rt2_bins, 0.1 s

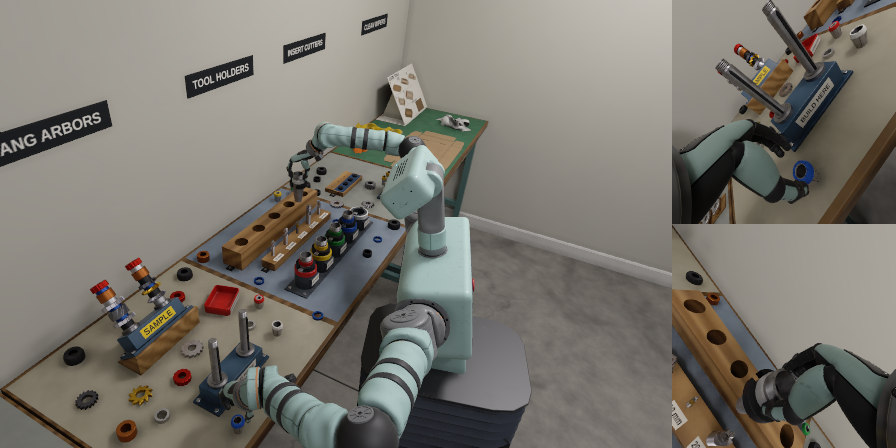R 548 -509 229, 1 0 -100, 100 -9 1, 32, tips 14 16 105, 17 61 105, 3 59 105. L 438 329 71, 0 0 -100, -91 42 0, 43, tips 13 -11 105, 20 -67 105, 5 -67 105. Base. Camera 138 920 1002, 15 -82 -55, -97 -22 6

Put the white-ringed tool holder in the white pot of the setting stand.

0 116 122 128 128 128 128 201 128 128 128 128 128 128 128 128 128 128 128 128 128 128 128 118 128 128 128 128 128 128 128 128 128 128 128 128
